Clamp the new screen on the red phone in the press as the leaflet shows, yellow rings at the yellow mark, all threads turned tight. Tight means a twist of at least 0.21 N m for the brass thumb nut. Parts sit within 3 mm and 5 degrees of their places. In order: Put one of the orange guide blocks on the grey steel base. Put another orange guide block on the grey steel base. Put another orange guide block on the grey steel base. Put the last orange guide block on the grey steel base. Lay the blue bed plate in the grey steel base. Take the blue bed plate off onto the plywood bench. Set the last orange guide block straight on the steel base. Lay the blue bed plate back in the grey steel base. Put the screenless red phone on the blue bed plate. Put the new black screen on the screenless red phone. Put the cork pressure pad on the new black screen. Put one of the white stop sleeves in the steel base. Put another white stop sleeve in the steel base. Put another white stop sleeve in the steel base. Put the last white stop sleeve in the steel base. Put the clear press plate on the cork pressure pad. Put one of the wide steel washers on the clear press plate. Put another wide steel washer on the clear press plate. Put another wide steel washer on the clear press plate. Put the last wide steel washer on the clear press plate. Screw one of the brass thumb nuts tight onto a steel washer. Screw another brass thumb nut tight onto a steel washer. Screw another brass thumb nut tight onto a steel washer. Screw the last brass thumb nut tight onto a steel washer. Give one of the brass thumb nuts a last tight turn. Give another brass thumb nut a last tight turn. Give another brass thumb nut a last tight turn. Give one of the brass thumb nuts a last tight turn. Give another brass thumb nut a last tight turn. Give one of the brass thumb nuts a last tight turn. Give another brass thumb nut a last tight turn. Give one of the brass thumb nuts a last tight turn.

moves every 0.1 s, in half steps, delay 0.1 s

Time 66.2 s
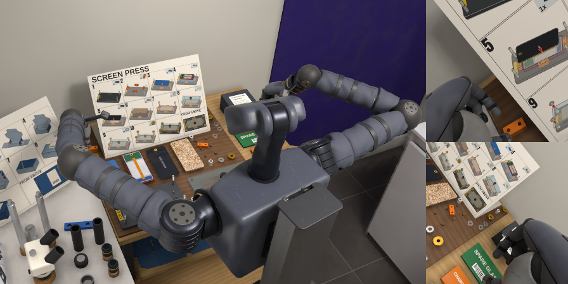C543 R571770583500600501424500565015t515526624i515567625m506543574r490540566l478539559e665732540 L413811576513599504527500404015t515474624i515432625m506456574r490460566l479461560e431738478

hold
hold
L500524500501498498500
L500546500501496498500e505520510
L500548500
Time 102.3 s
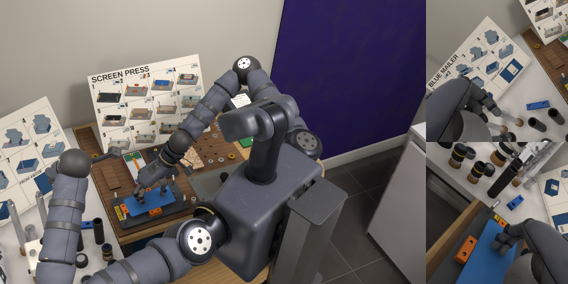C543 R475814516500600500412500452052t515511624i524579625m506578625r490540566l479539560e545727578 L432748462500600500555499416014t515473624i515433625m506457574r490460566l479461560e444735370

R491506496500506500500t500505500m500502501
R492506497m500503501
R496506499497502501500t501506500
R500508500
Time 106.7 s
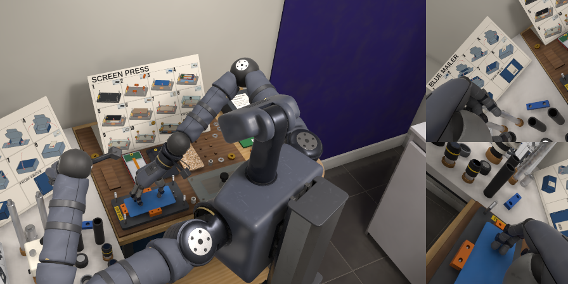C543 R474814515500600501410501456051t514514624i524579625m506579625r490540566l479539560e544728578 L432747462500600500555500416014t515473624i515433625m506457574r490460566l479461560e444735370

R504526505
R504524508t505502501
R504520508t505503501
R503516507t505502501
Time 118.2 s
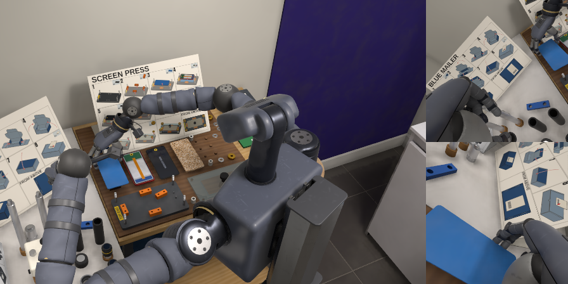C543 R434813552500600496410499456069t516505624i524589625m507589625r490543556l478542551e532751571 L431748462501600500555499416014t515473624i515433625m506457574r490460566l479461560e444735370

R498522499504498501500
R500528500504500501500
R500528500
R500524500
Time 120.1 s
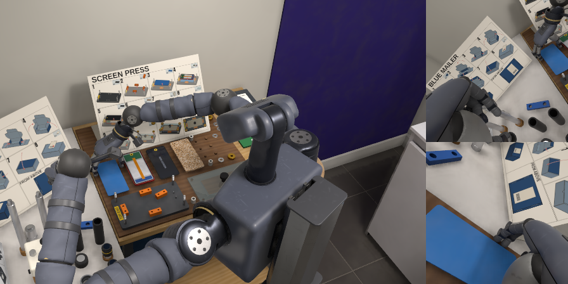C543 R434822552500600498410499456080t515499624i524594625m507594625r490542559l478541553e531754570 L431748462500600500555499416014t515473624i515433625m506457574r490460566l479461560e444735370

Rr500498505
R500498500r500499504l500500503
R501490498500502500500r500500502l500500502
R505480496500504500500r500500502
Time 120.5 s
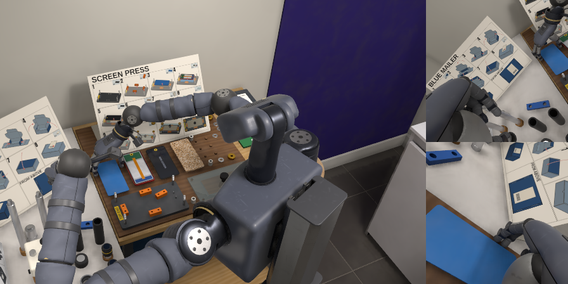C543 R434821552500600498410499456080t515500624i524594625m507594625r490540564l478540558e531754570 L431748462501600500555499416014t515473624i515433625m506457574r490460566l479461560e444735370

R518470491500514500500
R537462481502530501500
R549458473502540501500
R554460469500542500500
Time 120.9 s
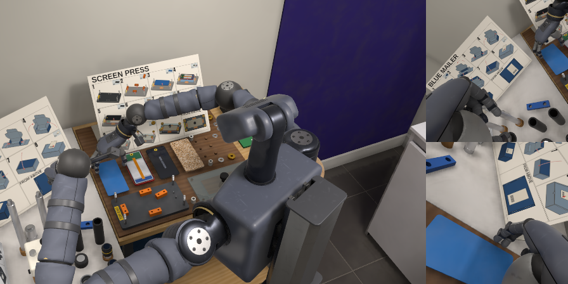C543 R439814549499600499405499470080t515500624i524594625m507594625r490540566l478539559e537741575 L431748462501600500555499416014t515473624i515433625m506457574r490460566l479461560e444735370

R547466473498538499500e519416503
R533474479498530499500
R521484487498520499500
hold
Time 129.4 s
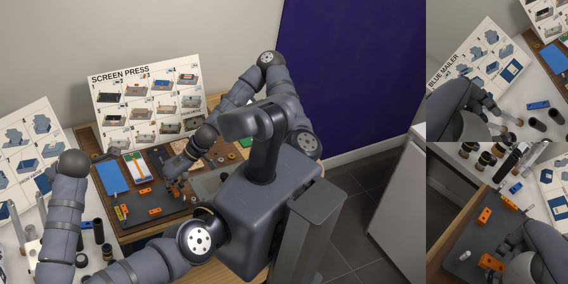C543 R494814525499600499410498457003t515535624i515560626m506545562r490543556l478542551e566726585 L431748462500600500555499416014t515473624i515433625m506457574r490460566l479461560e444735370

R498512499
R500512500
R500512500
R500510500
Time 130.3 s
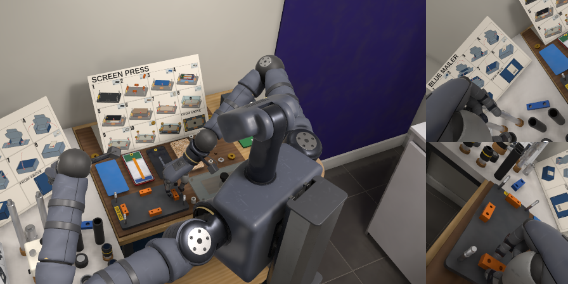C543 R494818525499600499410498457003t515535624i515560626m506545562r490543556l478542551e565730586 L431748462500600500555499416014t515473624i515433625m506457574r490460566l479461560e444735370

Rt500499500i500501500
Rt500497500i500502500
Rt500496500i500503500
Rt500493500i499506500m500500502r500499502l500499501
Rt500493500i499506499m500499505r500498504l501498503
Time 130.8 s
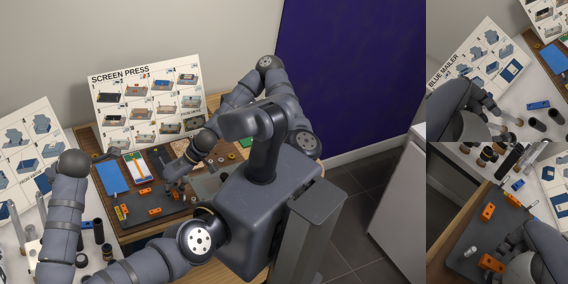C543 R494818525499600499410498457007t515532624i515563626m506545562r490543556l478542551e565730586 L431748462500600500555499416014t515473624i515433625m506457574r490460566l479461560e444735370

Rt500493500i499505499m500497506r501497505l501497504
Ri500502499m500500505r500499506l501499505
Ri500499500m500500503
Rm500500502r500500504l500499503
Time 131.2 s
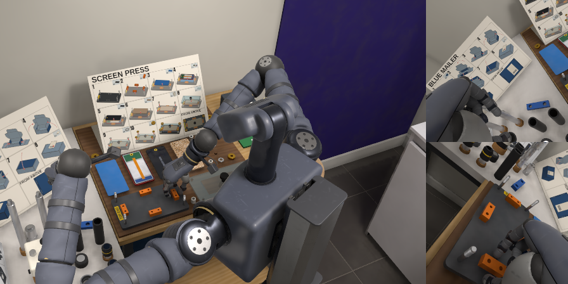C543 R494818525499600499410498457016t515526624i515569625m506543569r490541562l479539556e565730586 L431748462501600500555499416014t515473624i515433625m506457574r490460566l479461560e444735370

Rm500500502l500500502
Rm500500502r500500502l500500502
R500498500t500499500m500500502r500500502
R500492500i500499500m500500502
R501478498t500501500m500500502
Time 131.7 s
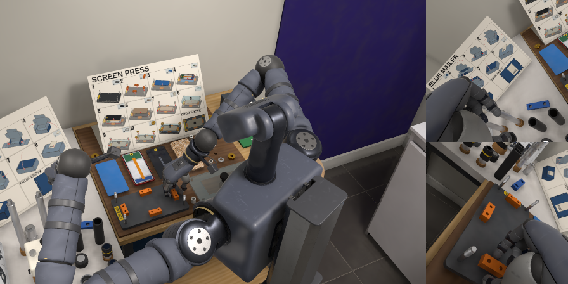C543 R494818525499600499410498457016t515525624i515568625m507543571r490541566l478539559e565729586 L431748462500600500555499416014t515473624i515433625m506457574r490460566l479461560e444735370

R491466503t500502500m500500502
R468458515502500501500m500500502e492464490
R455460520e491476492
R459468518500498500500e492484494
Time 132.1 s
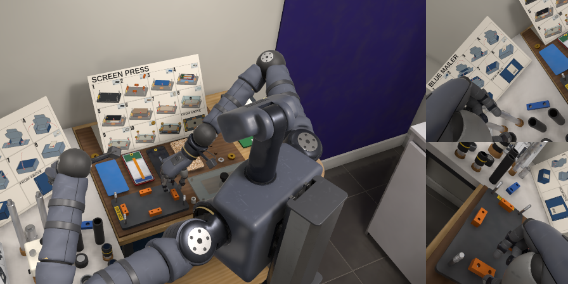C543 R490810527498600500410498457014t515526624i515567625m507543574r490540566l478539559e564723584 L431748462500600500555499416014t515473624i515433625m506457574r490460566l479461560e444735370

R473480511e492486494
R488490504e495490497
hold
hold
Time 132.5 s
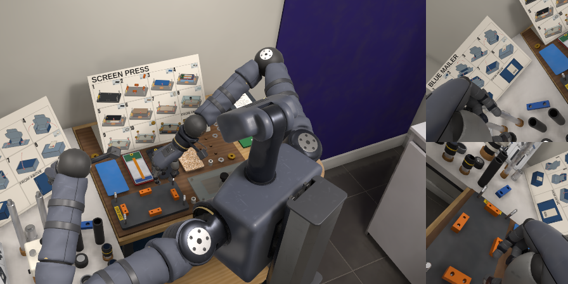C543 R485807529498600499410498456014t515526624i515567625m507543574r490540566l478539559e563721583 L431748462501600500555499416014t515473624i515433625m506457574r490460566l479461560e444735370

hold
Ri500501501
Rt500492502i500510502m499501510
Rt500479502i502523502m498512532
Rt500468500i506531499m497534547
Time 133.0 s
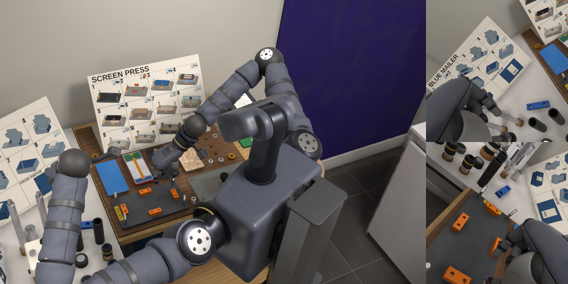C543 R485807529498600499410498456027t515519626i515578628m506544586r490540566l478539559e563721583 L431748462500600500555499416014t515473624i515433625m506457574r490460566l479461560e444735370

Rt500469497i505526497m499553540
Ri506517497m501546520
Ri504508498m502533504
Rm502516499
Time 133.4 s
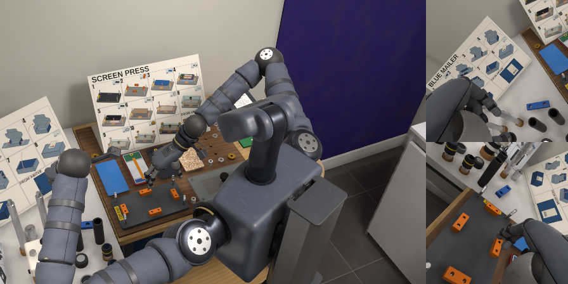C543 R485807529498600499410498456096t515489623i522605624m505598626r490540566l478539559e563721583 L431748462500600500555499416014t515473624i515433625m506457574r490460566l479461560e444735370

hold
R495498504t500507501i501492501m500495500
R484492509t500511501m500489500e501508503
R468490515t500508501i500493501m500489500e492512502
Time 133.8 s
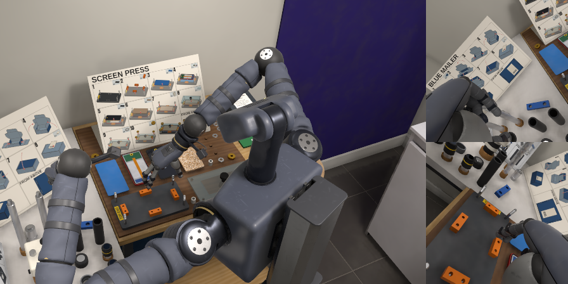C543 R483806530498600499410498456090t515494624i524599625m506600625r490540566l478539559e563721583 L431748462500600500555499416014t515473624i515433625m506457574r490460566l479461560e444735370

R448494523t500506500i500495500m500495500
R431502531502500501500t500503500i500497500r500500499
R417508538t500509501i500496500m500497500r500500498l501500499
R409510543503500502500t500501500i500499500m500499500r500499500l501500500
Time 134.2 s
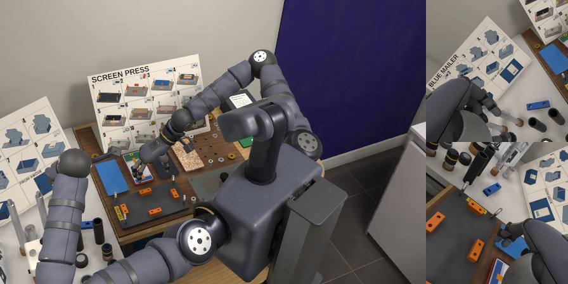C543 R469806536498600500410498456078t515501624i524594626m506594625r490540566l479539559e555724582 L431748462500600500555499416014t515473624i515433625m506457574r490460566l479461560e444735370

R409512543t500499500r500500501
R409512543503498502500m500501500r500500501l500500501e442544483
R409512543e442544478
R411512539503500502500t500499500
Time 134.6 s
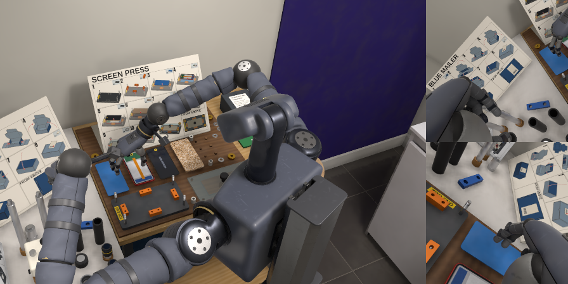C543 R449809545498600501410499455078t515501625i524593626m506594625r490540566l479539560e543734578 L431748462500600500555499416014t515473624i515433625m506457574r490460566l479461560e444734370

R421512536503500502500
R436508531
R454506522503500502500
R471504514
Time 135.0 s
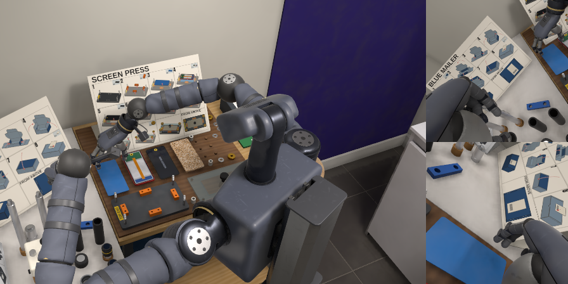C543 R435811552497600503411499455079t515500624i524593626m506594625r490540566l479539560e533743573 L431748462500600500555499416014t515473624i515433625m506457574r490460566l479461560e444735370

hold
hold
hold
R501526503
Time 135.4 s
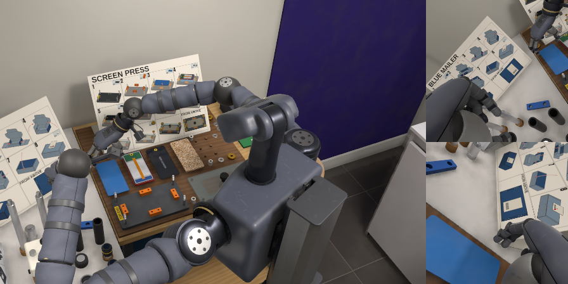C543 R434811552496600504411499455079t515500624i524593626m506594625r490540566l479539560e532744572 L431748462500600500555499416014t515473624i515433625m506457574r490460566l479461560e444735370

R499552502501500503500
R500552500e498526496
R500532500
R500516500
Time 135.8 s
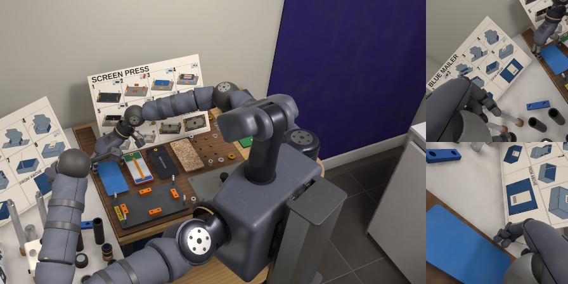C543 R433820553495600504411498455079t515500625i524593626m506594625r490540566l479539560e531749571 L431748463501600500555499416014t515473624i515433625m506457574r490460566l479461560e444735370

R501510498
hold
R500502500
hold
hold
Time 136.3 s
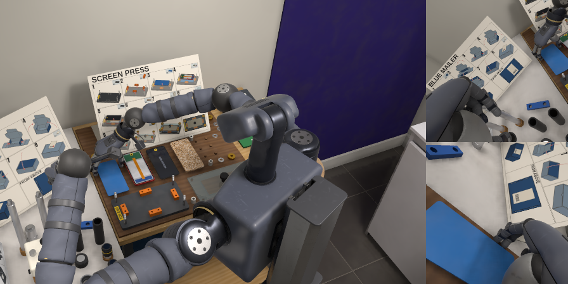C543 R433822553495600504411498455079t515500625i524593626m506594625r490540566l479539560e531750571 L431748462501600500555499416014t515473624i515433625m506457574r490460566l479461560e444735370

hold
R500498500
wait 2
R502498501
hold
Rt500504500i500497500m500496500
Ri500496500m500495500
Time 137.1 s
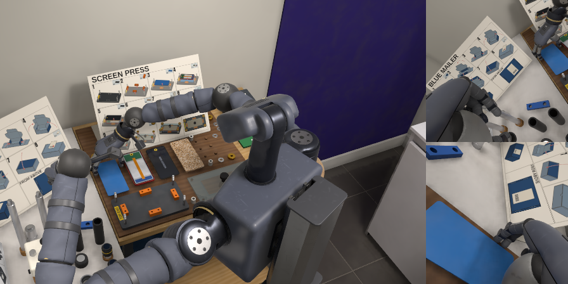C543 R434821553495600504411498455079t515500625i524593626m506594625r490540566l479539560e531749571 L431748462501600500555499416014t515473624i515433625m506457574r490460566l479461560e444735370

Rt500504500i500496500m500495500
Rt500504500i500496500m500495500
Rt500499500i500496500m501500500
Rt500503500i500499500m500499500
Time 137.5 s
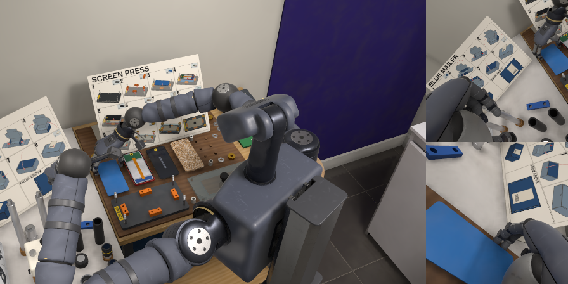C543 R433821553495600504411498455071t515503624i524589625m506589625r490540566l479539560e531749571 L431748462501600500555499416014t515473624i515433625m506457574r490460566l479461560e444735370

Rt500511500i500497500m500496499r500500498l500500498
Rt501519500i499494500m500492499r500500497
Rt501519500i499492500m500491499l501500497
R500494500t501519499i499490500m500490499r500500497
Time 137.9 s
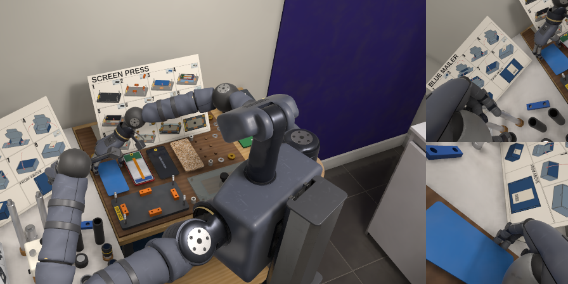C543 R434821553495600504411498455069t515505624i524589625m506589625r490540564l479539558e531749571 L431748462501600500555499416014t515473624i515433625m506457574r490460566l479461560e444735370

R501488498r500500497l501501497
R501478498
R501466498500504500500r500500497l500500498
R504446498500522500500r500500497l500500498
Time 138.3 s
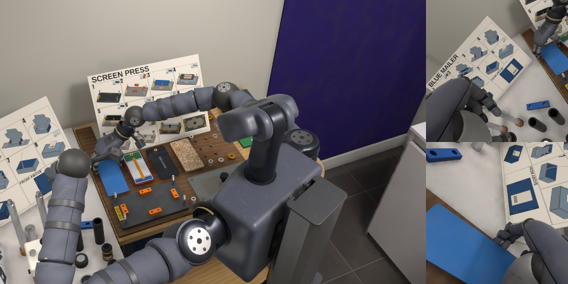C543 R434818552495600504410498455069t515505624i523589625m507589625r490540561l479540555e532746572 L431748462501600500555499416014t515473624i515433625m506457574r490460566l479461560e444735370

R513436492497538501500e509402504
R526442483497542501500t500518499r500501497l500501498e507376490
R537456477497540501500e509378479
R542466473496538499500e512404479
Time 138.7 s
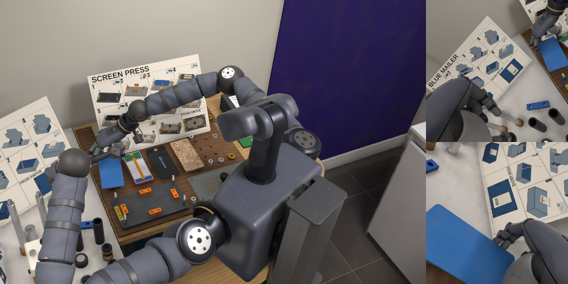C543 R437806550496600504402497480069t515505624i523589625m507589625r490540558l479540552e534723570 L431748462501600500555499416014t515473624i515433625m506457574r490460566l479461560e444735370

R546476471496538499500r499501499l500501499e518438491
R550490468496538499500e523474506
R552494470496538502500e527500518
R557496466496544502500r500502499e520508516
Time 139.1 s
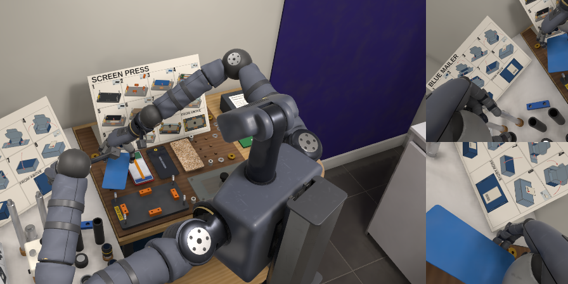C543 R448802544496600503400496507069t515505624i523589625m507589625r490541557l478542551e539715571 L431748462501600500555499416014t515473624i515433625m506457574r490460566l479461560e444735370

R569498455496552502500e509506508
R580500445498560503500e493498496
R584502443498562503500e478498486
R584506446498562503500
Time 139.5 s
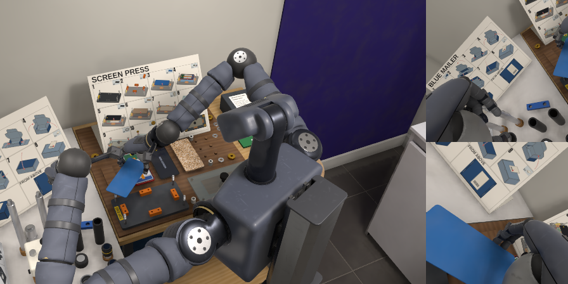C543 R463802534494600502411494545069t515505624i523589625m507589625r490543556l478542551e539716571 L431748462501600500555499416014t515473624i515433625m506457574r490460566l479461560e444734370

R584514446499562502500e455536482
R576524452499560502500e445554475
R560538461500552500500e442552471
R539542473500542500500e451546472
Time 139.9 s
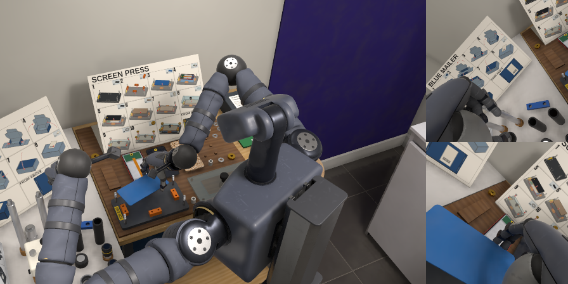C543 R480805524492600504439492579069t515505624i523589625m507589625r490543556l478542551e528724566 L431748462501600500555499416014t515473624i515433625m506457574r490460566l479461560e444734370

R522540486500530500500e466540479
R509528494500518500500e478526483
R503514499501508498500
R502504501499502497500
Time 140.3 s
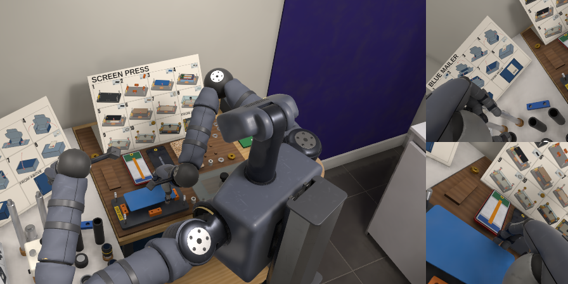C543 R484812521492600506456491589069t515505624i523589625m507589625r490543556l478542551e523730562 L431748462501600500555499416014t515473624i515433625m506457574r490460566l479461560e444735370

hold
hold
R501504498502500497500
R501510498504500491500
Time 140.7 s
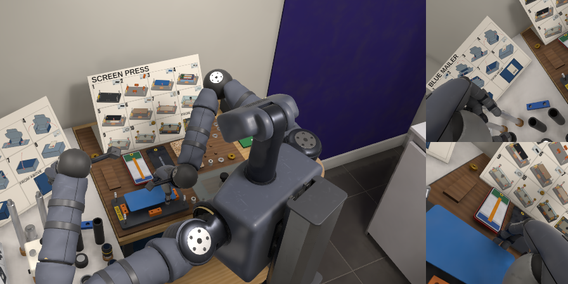C543 R484812521493600506456492589069t515505624i523589625m507589625r490543556l478542551e523731562 L431748462500600500555499416014t515473624i515433625m506457574r490460566l479461560e444735370

R501514498
R498514499
R500510500
R500506500
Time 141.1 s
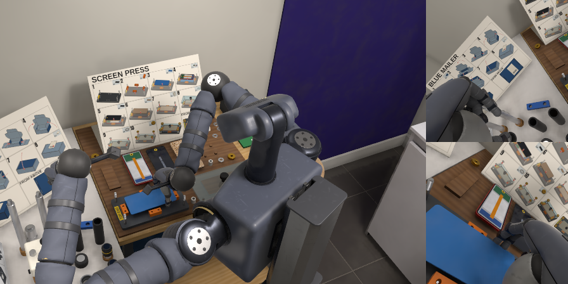C543 R484815521498600507456492589069t515505624i523589625m507589625r490543556l478542551e522732561 L431748462501600500555499416014t515473624i515433625m506457574r490460566l479461560e444735370

R499502494
R498502492
R498504496
R499508502497500498500
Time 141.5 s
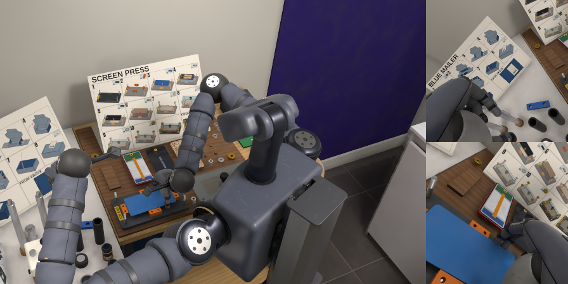C543 R484816520497600507456492589069t515505624i523589625m507589625r490543556l478542551e521733560 L431748462501600500555499416014t515473624i515433625m506457574r490460566l479461560e444735370

R501510503493500496500
R501512503492500494500
hold
R500502500
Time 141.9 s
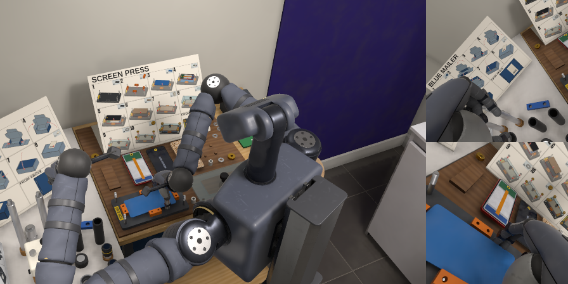C543 R484818520501600503456498590069t515505624i523588625m507589625r490543556l478542551e522734562 L431748462500600500555499416014t515473624i515433625m506457574r490460566l479461560e444735370

hold
hold
Rt501509500i500495500m500495500
Rt501500500i500499500m500499500
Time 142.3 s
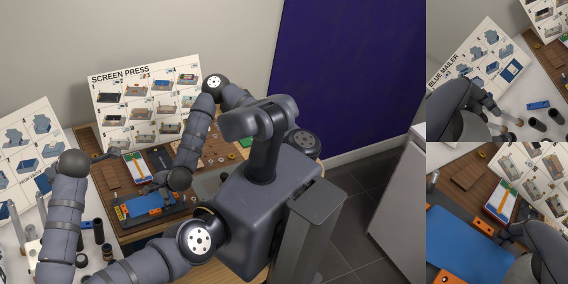C543 R484818520501600503455498589069t515504624i524589625m507589625r490543556l478542551e522734562 L431748462500600500555499416014t515473624i515433625m506457574r490460566l479461560e444735370

Rt500499500i500502500m500502500
Rt500498500i500503500m500503500
Rt500497500i500504500m500504500
Rt500497500i500504500m500504500
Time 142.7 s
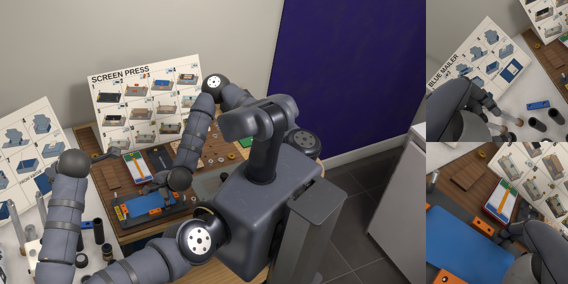C543 R484818520501600503455498590075t515502624i524592625m507592625r490543556l478542551e522735562 L431748462501600500555499416014t515473624i515433625m506457574r490460566l479461560e444735370

Rt500497500i500502500
Rm500501500
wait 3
R500498500
R498492503500498500500
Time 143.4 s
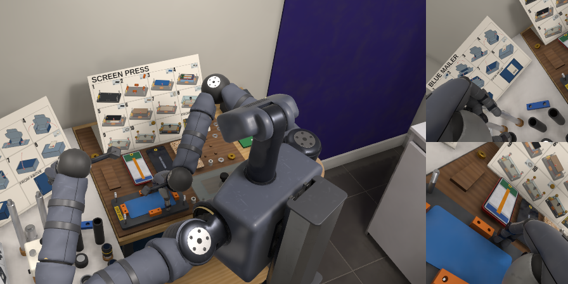C543 R484818520501600503455498589080t515499624i524594625m507594625r490543556l478542551e522735562 L431748462501600500555499416014t515473624i515433625m506457574r490460566l479461560e444735370

R496484507500494500500r500498502l500499501
R489482519500482500500t500501500r500499504l501497503
R477486538500464500500r500498507l501498505e545486540
R467490553499448497500l500499503e566492556
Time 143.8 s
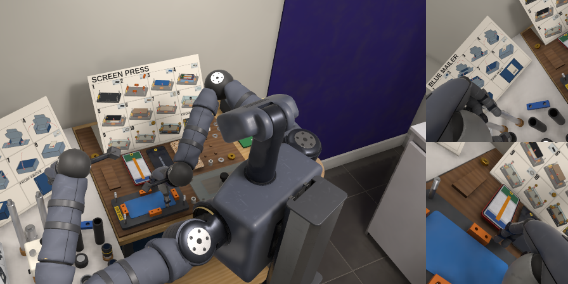C543 R481815524500600503443498582080t515499624i524594625m507594625r490541560l479539554e527731567 L431748462501600500555499416014t515473624i515433625m506457574r490460566l479461560e444735370

R459492564500436500500r500500504l500500502e578486557
R456492569500432500500r500500502l500500502e581476552
R456492569500430500500r500500502e579476543
R455492571500430500500r500500502e567474530
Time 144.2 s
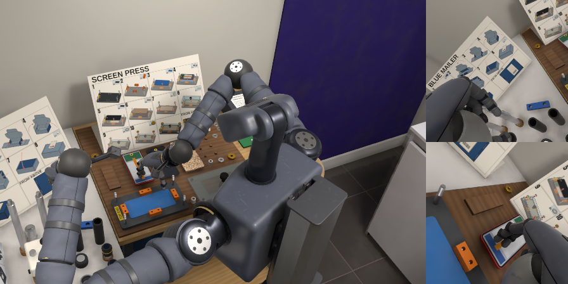C543 R472814538501600503411499546079t515500624i524594625m507594625r490541564l478539557e543727577 L431748462500600500555499416014t515473624i515433625m506457574r490460566l479461560e444735370

R455492571499428502500r500500502l500500502e553470518
R462492561499438502500r500499501
R473492544501458503500
R480494530499472502500l501500501
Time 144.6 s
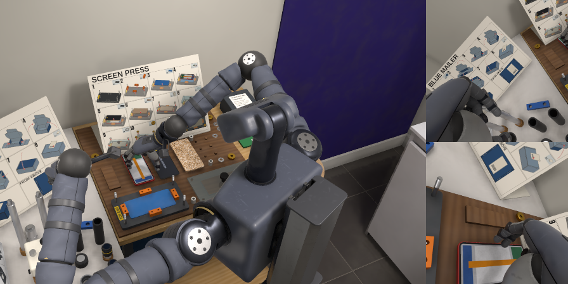C543 R464812551499600503400499504079t515500624i524594625m507594625r490540566l478539559e550721579 L431748463500600500555499416014t515473624i515433625m506457574r490460566l479461560e444735370

R483496525500474500500
R483496525500474500500
R482496527499476502500e488486489
R479494527501476503500e507528514
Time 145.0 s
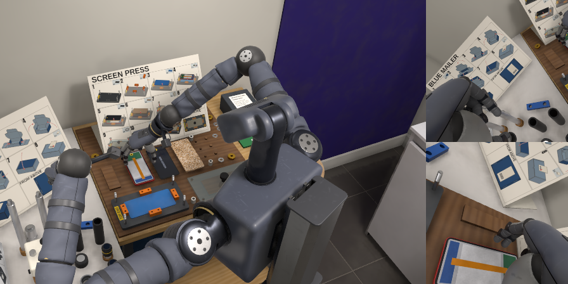C543 R460811556498600502401498485079t515500624i524594625m507594625r490540566l479539559e547716575 L431748462500600500555499416014t515473624i515433625m506457574r490460566l479461560e444735370

R481498528502472501500e525568534
R484498530500472500500e527586535
R486498529500472500500e521582526
R485496526500472500500
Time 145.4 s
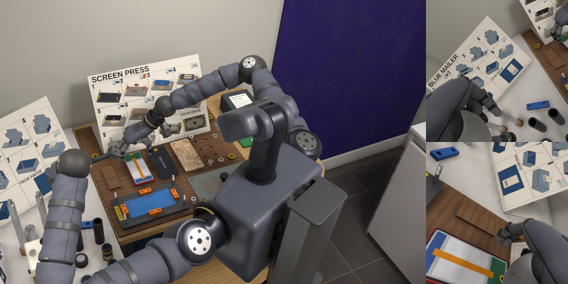C543 R456811562497600502406498466079t515500624i524594625m507594625r490540566l479539559e552732582 L431747463500600500555499416014t515473624i515433625m506457574r490460566l479461560e444735370

R487498520502476501500
R492498512
hold
R500500500500500500500
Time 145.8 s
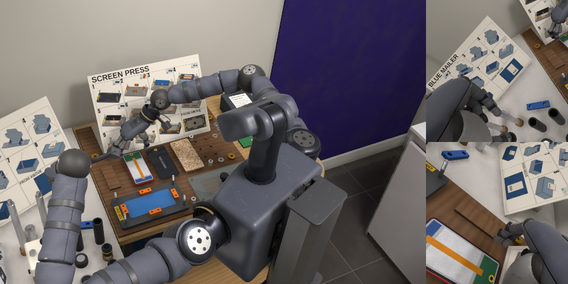C543 R454810565497600502410498456079t515500624i524594625m507594625r490540566l479539559e551738582 L431748462501600500555499416014t515473624i515433625m506457574r490460566l479461560e444734370

hold
hold
R500526500
R500552500
R502550501
